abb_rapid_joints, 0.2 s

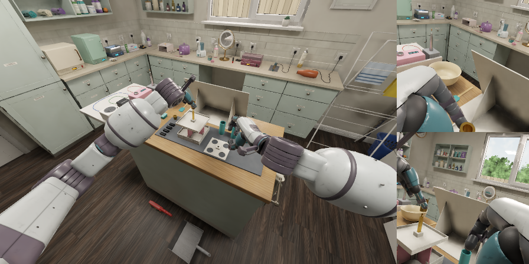R joints 48 62 -54 140 8 -61 88, 575 -132 213, 44 36 -83, 90 -8 44, 20, tips 24 30 133, 25 87 135, 9 54 93. L joints 60 29 -46 106 21 -78 97, 798 37 234, 35 -53 -77, -84 -54 0, 7, tips 21 -38 153, 24 -76 155, 9 -56 79. Torso joints 553. Base. Head 0 43. Camera 132 0 649, 73 0 -68, 0 -100 0
T_ROB_R: MoveAbsJ [47.6,61.7,-54.5,139.8,7.9,-61.3,88.2], vmax, fine, tool0;
T_ROB_R: g_MoveTo 20.4;
T_ROB_R: Set_thumb [24.5,29.8,133.3];
T_ROB_R: Set_index [25.2,87.0,135.0];
T_ROB_R: Set_middle [8.9,54.1,92.7];
T_ROB_L: MoveAbsJ [59.7,29.1,-46.2,105.9,21.5,-78.4,97.0], vmax, fine, tool0;
T_ROB_L: g_MoveTo 7.0;
T_ROB_L: Set_thumb [21.4,-38.3,152.7];
T_ROB_L: Set_index [23.7,-75.7,154.6];
T_ROB_L: Set_middle [8.6,-55.7,78.9];
Set_torso [553.4];
Set_base [0.0,0.0,0.0];
Set_head [0.1,43.0];

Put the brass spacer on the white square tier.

T_ROB_R: g_MoveTo 20.7;
T_ROB_R: Set_thumb [24.8,29.0,133.5];
T_ROB_R: Set_index [25.8,86.9,135.4];
T_ROB_R: Set_middle [8.9,54.7,92.2];
T_ROB_L: MoveAbsJ [58.8,29.3,-45.7,106.0,21.6,-77.4,97.3], vmax, fine, tool0;
T_ROB_L: g_MoveTo 0.0;
T_ROB_L: Set_thumb [22.2,-48.9,150.0];
T_ROB_L: Set_index [25.7,-65.6,151.5];
T_ROB_L: Set_middle [8.6,-54.9,79.5];
Set_base [0.1,0.1,0.0];
